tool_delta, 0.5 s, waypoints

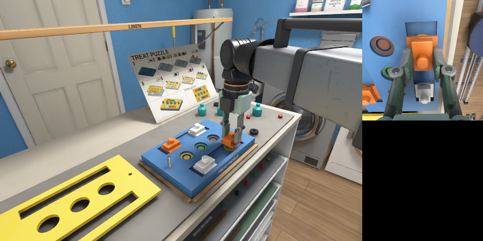R 134 309 491, 0 100 0, 70 0 -71, 27. Camera 387, -2 46 89, 100 4 0

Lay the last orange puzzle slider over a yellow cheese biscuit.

R500499515500500499474
